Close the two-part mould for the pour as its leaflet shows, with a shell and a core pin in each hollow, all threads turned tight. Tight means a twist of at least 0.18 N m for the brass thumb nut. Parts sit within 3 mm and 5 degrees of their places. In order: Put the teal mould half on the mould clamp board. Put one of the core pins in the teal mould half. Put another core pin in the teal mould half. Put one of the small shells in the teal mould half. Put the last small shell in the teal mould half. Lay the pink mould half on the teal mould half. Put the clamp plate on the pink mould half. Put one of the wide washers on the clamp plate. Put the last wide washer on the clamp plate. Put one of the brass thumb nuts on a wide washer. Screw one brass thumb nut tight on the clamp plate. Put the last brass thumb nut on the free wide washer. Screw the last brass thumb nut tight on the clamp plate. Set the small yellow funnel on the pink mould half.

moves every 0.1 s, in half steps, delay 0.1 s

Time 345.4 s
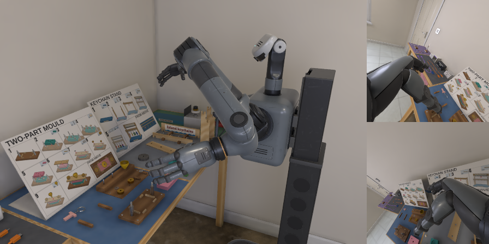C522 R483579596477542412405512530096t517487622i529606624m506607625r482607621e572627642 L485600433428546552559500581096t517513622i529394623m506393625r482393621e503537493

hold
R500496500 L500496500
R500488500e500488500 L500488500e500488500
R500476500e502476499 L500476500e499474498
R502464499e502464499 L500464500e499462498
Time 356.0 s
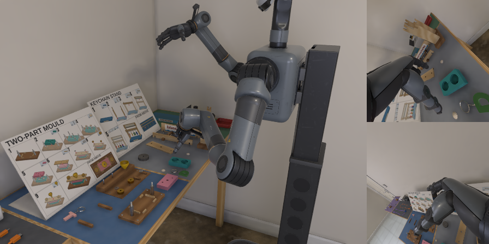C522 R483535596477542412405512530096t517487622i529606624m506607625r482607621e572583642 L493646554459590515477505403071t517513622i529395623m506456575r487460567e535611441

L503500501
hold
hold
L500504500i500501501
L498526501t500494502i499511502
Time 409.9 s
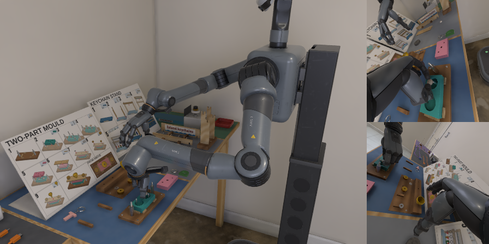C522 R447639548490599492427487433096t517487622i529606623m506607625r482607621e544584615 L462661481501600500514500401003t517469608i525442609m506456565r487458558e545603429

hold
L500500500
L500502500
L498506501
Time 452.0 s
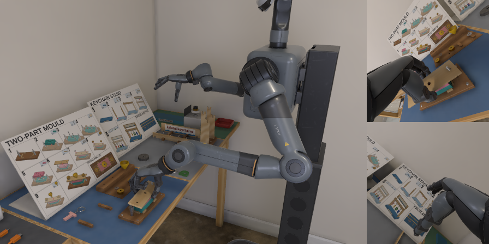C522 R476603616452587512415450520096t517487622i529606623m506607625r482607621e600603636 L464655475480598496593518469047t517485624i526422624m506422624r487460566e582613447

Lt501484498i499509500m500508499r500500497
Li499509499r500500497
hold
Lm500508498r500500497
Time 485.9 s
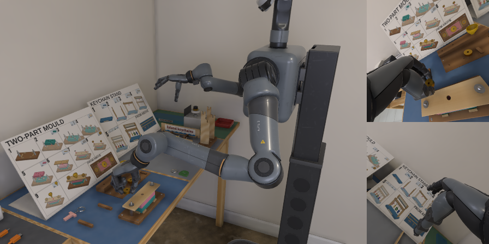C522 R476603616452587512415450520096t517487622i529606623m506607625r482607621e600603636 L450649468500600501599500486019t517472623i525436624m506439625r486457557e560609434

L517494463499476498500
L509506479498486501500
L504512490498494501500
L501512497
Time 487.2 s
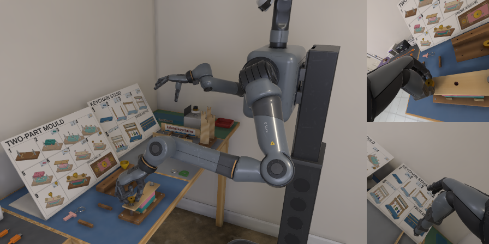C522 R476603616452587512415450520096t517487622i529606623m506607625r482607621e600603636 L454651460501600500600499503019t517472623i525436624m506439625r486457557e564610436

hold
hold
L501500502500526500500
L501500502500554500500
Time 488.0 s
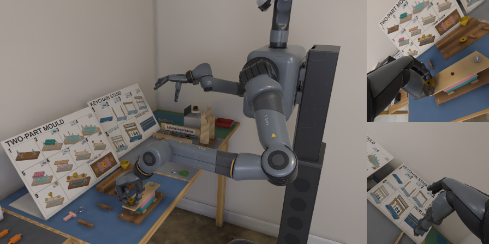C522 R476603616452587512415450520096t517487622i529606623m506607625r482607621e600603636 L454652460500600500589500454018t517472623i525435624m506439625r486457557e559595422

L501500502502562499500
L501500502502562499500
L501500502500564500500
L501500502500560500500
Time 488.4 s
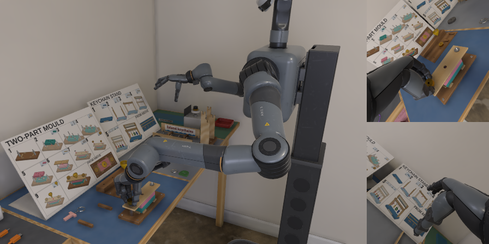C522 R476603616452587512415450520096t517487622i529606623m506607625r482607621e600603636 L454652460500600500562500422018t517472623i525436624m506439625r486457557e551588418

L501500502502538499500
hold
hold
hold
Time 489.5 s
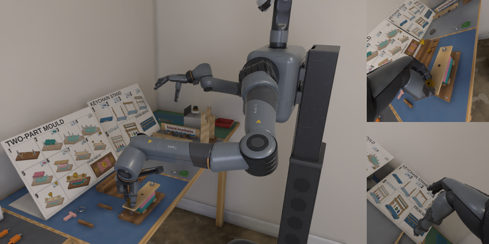C522 R476603616452587512415450520096t517487622i529606623m506607625r482607621e600603636 L454652461500600501537501407023t517475624i525434624m506437625r486457557e545587418

Lt500504500r500502506
Lt500502500m500494500r500502507
Lr500501505
Lr500500504
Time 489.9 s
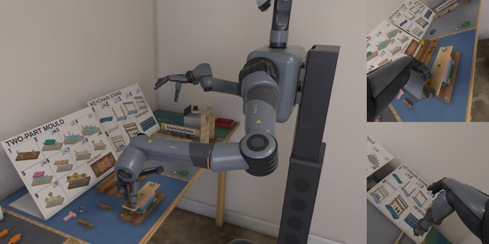C522 R476603616452587512415450520096t517487622i529606623m506607625r482607621e600603636 L454652461500600501537501407035t517479624i526428624m506428625r487459562e545587418

hold
Lr500500502
hold
hold
L501498491498498501500
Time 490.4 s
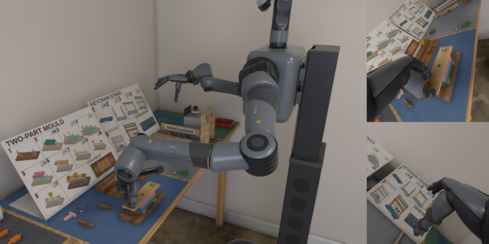C522 R476603616452587512415450520096t517487622i529606623m506607625r482607621e600603636 L454652461500600501537501407034t517479624i526428624m506428625r487460567e545587418

L508498482498494501500
L536500481500492500500
L560500484500492500500
L553502487499492498500i500501500
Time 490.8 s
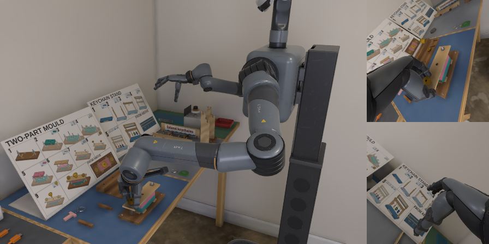C522 R476604616452587512415451520096t517487622i529606623m506607625r482607621e600603636 L458652458500600501541501409039t517479624i526427624m506420626r487460567e549586417

L528504484499492498500m500512498
R500498496 L495502478500492500500m500513497
L477502479500492500500m500511497
R496502500 L487502510498490501500
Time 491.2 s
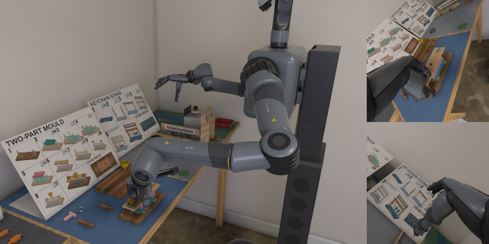C522 R477603616452587512416450520096t517487622i529606623m506607625r482607621e600603636 L464652456501600501545501411036t517479624i526428625m506426625r487460567e556585416

L498502538496488501500m500508498
L482502551498490501500
L458500541500490500500m500499501
L455498496500490500500m500495501
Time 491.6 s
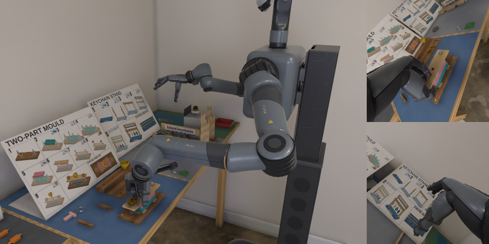C522 R476603616452587512415450520096t517487622i529606623m506607625r482607621e600603636 L461652463501600500551499414032t517479624i526428625m506434623r487460567e555586417

L472498457501492502500m500495501
L517500461501492502500
L556502484500492500500
L556502495499494498500
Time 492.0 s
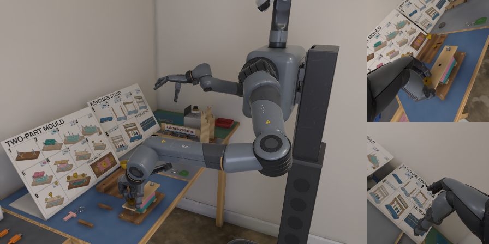C522 R476604616452587512415451520096t517487622i529606623m506607625r482607621e600603636 L460652459500600500557500418040t517479624i526428625m506418626r487460567e557586417

L533504491499494498500m500512498
R501498497 L500504478500492500500m500513498
L481502475500490500500m500511498
L489502504498490501500
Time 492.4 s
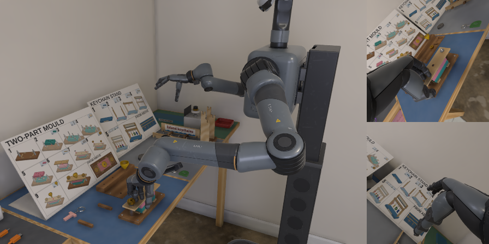C522 R477603617452587512416450520096t517487622i529606623m506607625r482607621e600603636 L464652458501600501560501420036t517479624i526428625m506425625r487460567e560586417

L493504535496488501500m500509498
R493500494 L473504545500488500500
L451500535500490500500m500499500
L456498492500492500500m500495501
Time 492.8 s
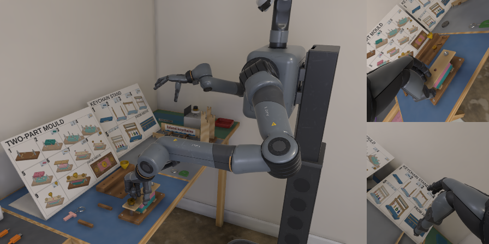C522 R476603616452587512415450519096t517487622i529606623m506607625r482607621e600603636 L458652465500600500566500425032t517479624i526428625m506434623r487460567e556589418

R504500505 L482498455500492500500
L524500464500492500500m500496501
L557500492500494500500
R501498497 L555502504500494500500m500505499
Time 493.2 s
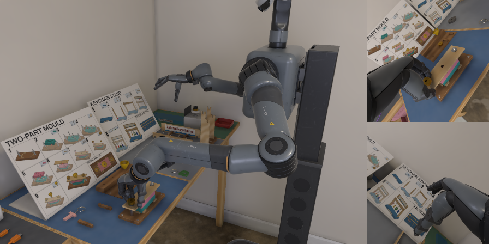C522 R476603616452587512415451520096t517487622i529606623m506607625r482607621e600603636 L458652459500600500570500428039t517479624i526428625m506420626r487460567e557588418

L533502497498492501500m500512498
L505502481499490498500m500514498
L485502474499492498500m500511498
L486504503498492501500m500509498
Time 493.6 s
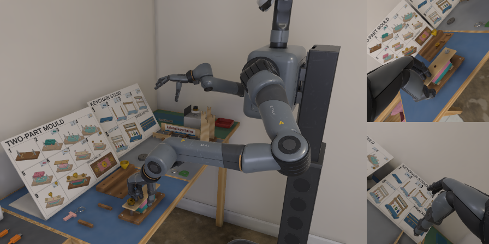C522 R477603617452587512416450520096t517487622i529606623m506607625r482607621e600603636 L464652460501600501573500432035t517479624i526428625m506426625r487460567e564588418

L487504533498488501500m500509498
L466504538500488500500m500505498
L447500524500490500500m500499500
L460498486500492500500m500495501
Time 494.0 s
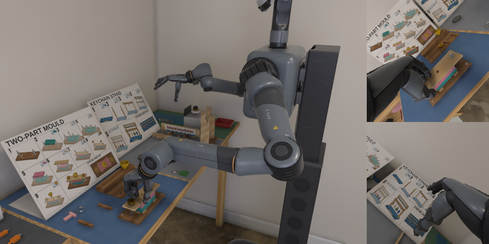C522 R476603616452587512415450519096t517487622i529606623m506607625r482607621e600603636 L457653465501600500578499438031t517479624i526428625m506434623r487460567e558593420

L490498454500492500500m500494502
R503500501 L531500470501492502500
L557500503501494502500
L553502513499494498500
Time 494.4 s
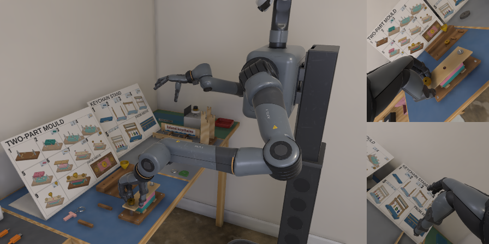C522 R476604616452587512415450520096t517487622i529606623m506607625r482607621e600603636 L460652461500600501581501442040t517479624i526428625m506417627r487460567e564592420

R503498501 L533504502499492498500m500513497
L507502480500490500500m500514497
L491502471500492500500m500510497
L486502502497492499500m500508498
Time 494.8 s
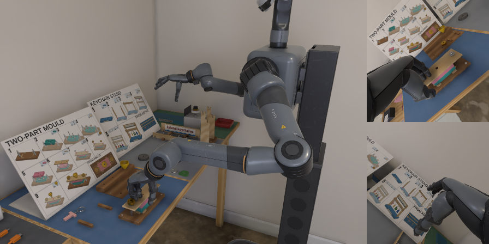C522 R477603617452587512416450520096t517487622i529606623m506607625r482607621e600603636 L464652462500600501584500445035t517479624i526428625m506427625r487460567e568592421

R495500493 L480504532496488500500
L460504534500488500500m500503499
L443500514500490500500m500497501
L463498478500492500500m500495501
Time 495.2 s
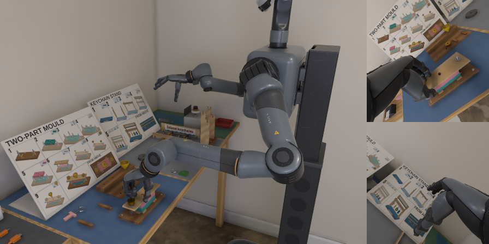C522 R476603615452587512415450519096t517487622i529606623m506607625r482607621e600604636 L456653466501600500588499452032t517479624i526428625m506433623r487460567e561598424

L500498452500492500500
R504498500 L536500477501492502500m500497501
L555500514501494502500
L550502523499494498500
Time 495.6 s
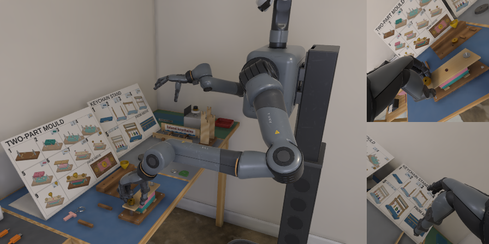C522 R476603616452587512415450520096t517487622i529606623m506607625r482607621e600603636 L460652462499600501590501457040t517479624i526428625m506417626r487460567e567597424

L533504508499492498500m500513498
L510502483500492500500m500514497
L494502470499492498500m500511497
L486502502497490499500m500508498
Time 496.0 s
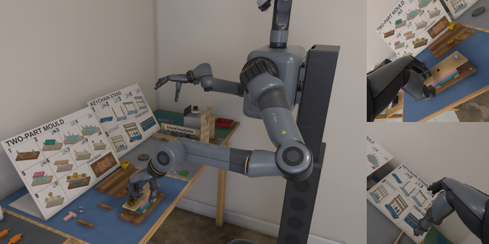C522 R477603617452587512416450520096t517487622i529606623m506607625r482607621e600603636 L464652464500600501592500460035t517479624i526428625m506428625r487460567e570597425

R495500493 L477504529497488499500
R494500491 L454502525500488500500
L441500504500490500500m500497501
R502500506 L468498474500492500500m500495501
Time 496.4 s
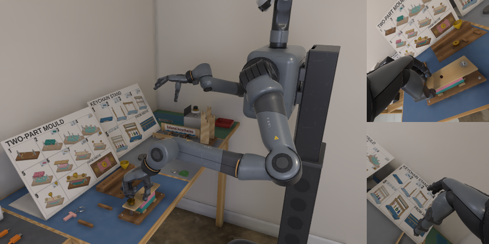C522 R476603615452587512415450520096t517487622i529606623m506607625r482607621e600604636 L455653466501600500595499468032t517479624i526428625m506433623r487460567e562603428

L509498453500494500500m500495501
L540500482499494503500
R504498499 L552500522501492502500
L545502531500492500500
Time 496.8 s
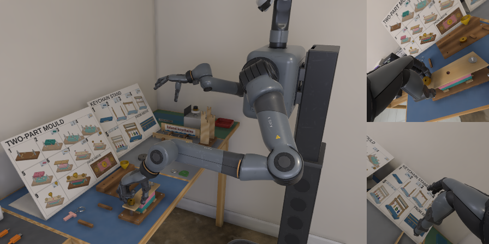C522 R476603616452587512415450520096t517487622i529606623m506607625r482607621e600603636 L460652463499600500596501473040t517479624i526428625m506416626r487460567e569603429

L529504514499492498500m500514498
R502498499 L513502484499492498500m500514497
L501500470499492498500m500511498
L487502499499490498500
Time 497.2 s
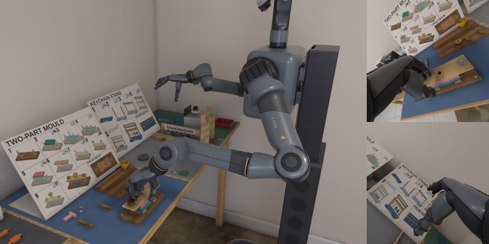C522 R477603617452587512416450520096t517487622i529606623m506607625r482607621e600603636 L464652465500600501597500476035t517479624i526428625m506428625r487460567e572603431

R497500493 L470504527497488499500
L449504523500490500500m500498501
L438502495500492500500m500495501
R500500504 L463502472500492500500m500494501
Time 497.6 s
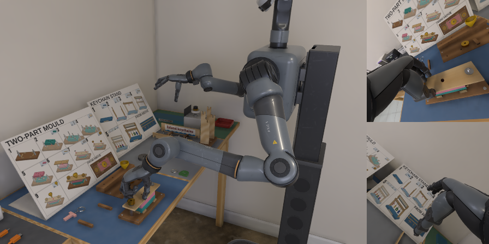C522 R476603616452587512415450520096t517487622i529606623m506607625r482607621e600604636 L454653466501600500599499484032t517479624i526428625m506433624r487460567e563609434

L498504458500492500500
R504498500 L511502468m500497501
hold
hold
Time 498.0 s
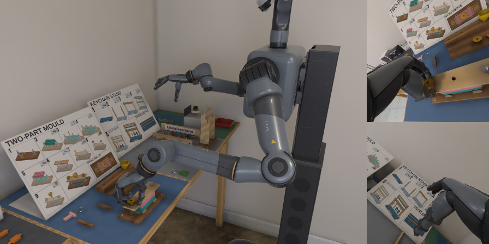C522 R477603616452587512415450520096t517487622i529606623m506607625r482607621e600603636 L454653460501600500599499488034t517479624i526428625m506428625r487460567e564608433

R499502503
hold
R501498497 L502498499
R501498497
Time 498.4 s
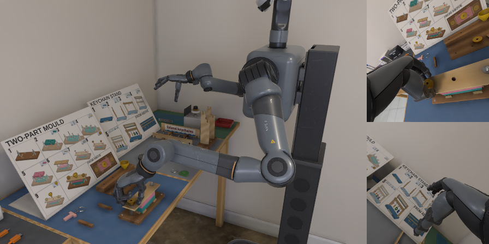C522 R476603616452587512415450520096t517487622i529606623m506607625r482607621e600604636 L454653461501600500599499488034t517479624i526428625m506428625r487460567e564608433

L502498499
hold
hold
hold
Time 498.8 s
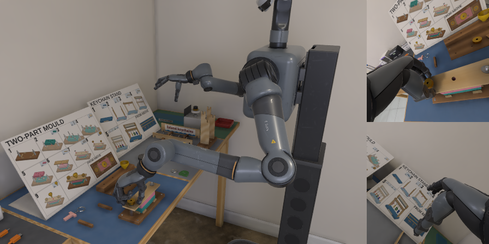C522 R476603616452587512415450520096t517487622i529606623m506607625r482607621e600604636 L454653461501600500599499488034t517479624i526428625m506428625r487460567e564608433

R500500500 L510496492
L520494490501500502500
L535496516
L542500541
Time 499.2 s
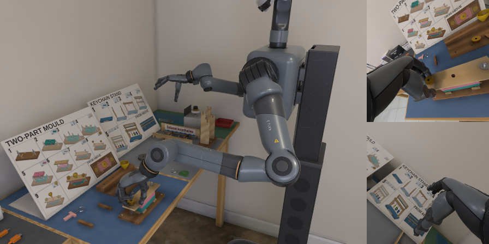C522 R476603616452587512415450520096t517487622i529606623m506607625r482607621e600604636 L457652461499600500599501488039t517479624i526424625m506423626r487460567e568607433

L539502538
L531502518m500515497
L519502484m500517496
L505502465m500515496
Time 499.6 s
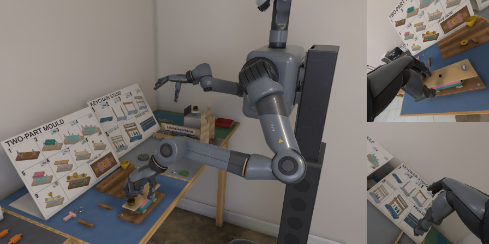C522 R477604617452587512416450520096t517487622i529606623m506607625r482607621e600604636 L463652466499600501599501486036t517479624i526428625m506425625r487460567e573607435

R500498494 L487502490m500510497
R497498493 L469504525
L448506525m500496502
L439504499m500492504
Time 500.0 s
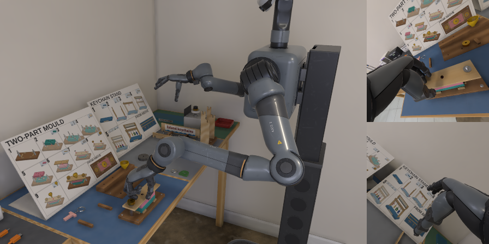C522 R477603615452587512415450519096t517487622i529606623m506607625r482607621e600604636 L458652467499600501599501487028t517479624i526428625m506441619r487460567e567609435

L472504462m500488505
R500500500 L514502449m500492503
L545500482m500496501
L551498529
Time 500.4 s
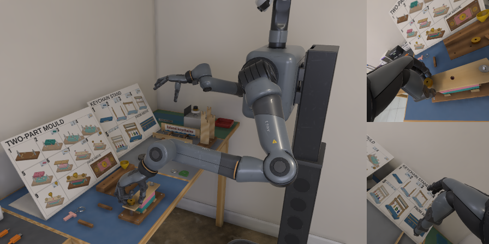C522 R476603616452587512415450519096t517487622i529606623m506607625r482607621e600604636 L457652461499600500599501488038t517479624i526425625m506422626r487460567e568607434

L541500537
R501502504 L529502518m500516497
L517502484m500519496
L506502467m500516496
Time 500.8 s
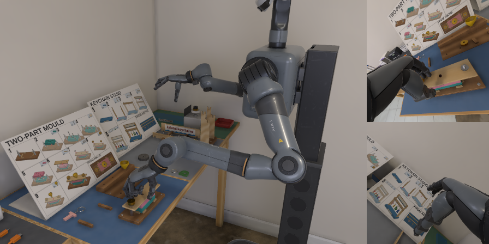C522 R476604617452587512415451520096t517487622i529606623m506607625r482607621e600604636 L463652467499600500599501487037t517479624i526428625m506423625r487460567e572607435

R499496492 L488504492m500511497
L469506525
L448504525m500497502
R498504505 L439504499m500492504
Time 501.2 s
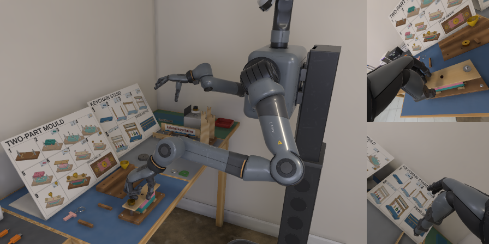C522 R476603615452587512415450520096t517487622i529606623m506607625r482607621e600604636 L458652467500600501599501487028t517479624i526428625m506441619r487460567e567609436

L470502463m500488505
R501498497 L514502449m500491503
L543500483m500495501
L551498529
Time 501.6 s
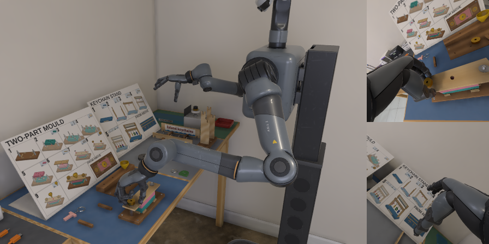C522 R476603616452587512415450519096t517487622i529606623m506607625r482607621e600604636 L457653461499600500599501488038t517479624i526425625m506423626r487460567e568608434

L541500537
L527502519m500516497
L517502484m500519496
L506502467m500516496
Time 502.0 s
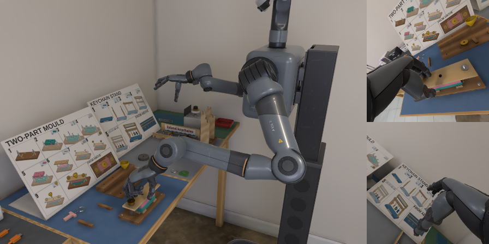C522 R476604617452587512415451520096t517487622i529606623m506607625r482607621e600604636 L463653467499600500599501487038t517479624i526428625m506422626r487460567e572608436

R499498492 L488502492m500512497
L471504518m500513496
R496498491 L451504511
L442500489m500501500
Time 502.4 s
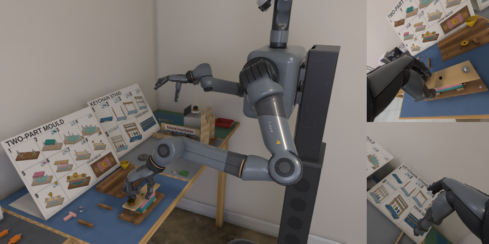C522 R476603615452587512415450520096t517487622i529606623m506607625r482607621e600604636 L457653467500600501599500487030t517479624i526428625m506437621r487460567e567610436

R502500506 L475498465m500494502
L517498452m500493502
R504498500 L543498489m500493502
L550498532m500497501
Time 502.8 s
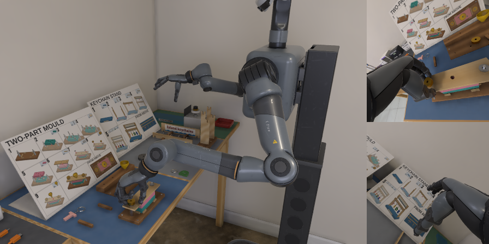C522 R476604616452587512415450520096t517487622i529606623m506607625r482607621e600604636 L456653460500600500599500488035t517479624i526426625m506428624r487460567e566608434

L541502537
L529504518m500515498
L518502486m500518497
L506502467m500516496
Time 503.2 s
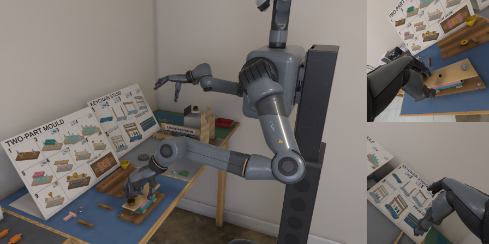C522 R477604617452587512415450520096t517487622i529606623m506607625r482607621e600604636 L463653466499600501599501486037t517479624i526428625m506424626r487460567e573608436

L488502492m500512497
R496498491 L471504518
L451504511m500507498e446516505
L442500489m500499500
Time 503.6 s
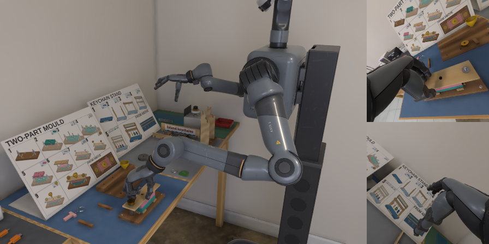C522 R476603615452587512415450520096t517487622i529606623m506607625r482607621e600604636 L457653467500600501599500487030t517479624i526428625m506436622r487460567e567610436

R502502506 L475498465m500494502
L518498454m500493502
L543498489
L550498532m500498500
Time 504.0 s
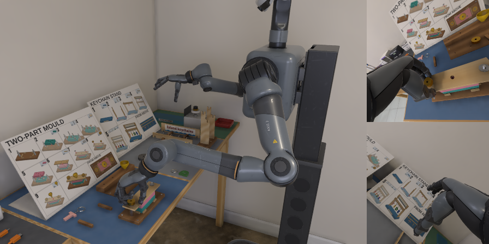C522 R476603616452587512415450519096t517487622i529606623m506607625r482607621e600604636 L457653461499600500599501488039t517479624i526425625m506423626r487460567e568607434

L541502537
L529504518m500515498
L517502484m500518497
L508500467m500516497
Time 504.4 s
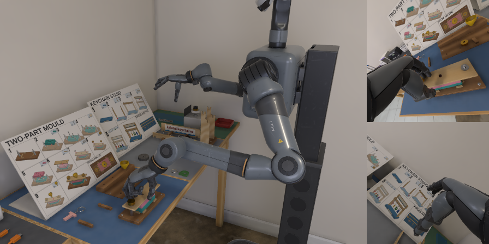C522 R477604617452587512415450520096t517487622i529606623m506607625r482607621e600604636 L463653466499600501599501486037t517479624i526428625m506424626r487460567e573607435

L488502492m500512497
R496498491 L471504518m500512496
L451502511
L442500489m500499500
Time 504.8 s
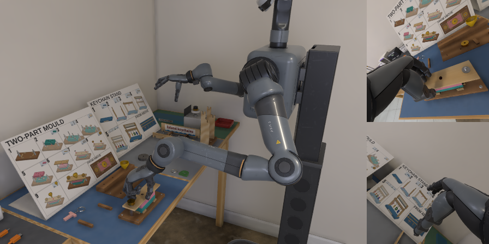C522 R476603615452587512415450520096t517487622i529606623m506607625r482607621e600604636 L457653467500600501599500487030t517479624i526428625m506437622r487460567e567610436

R502500506 L475498465m500494502
R503500503 L518500454m500493502
R504498500 L543498489m500494502
L549498530
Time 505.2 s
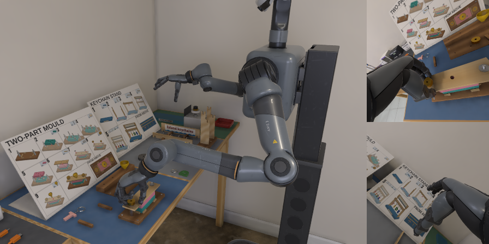C522 R476604616452587512415450520096t517487622i529606623m506607625r482607621e600604636 L456653460500600500599500488035t517479624i526426625m506427625r487460567e566608434

L541502537
L529502518m500515497
L518502486m500518497
R502496495 L508502467m500516496
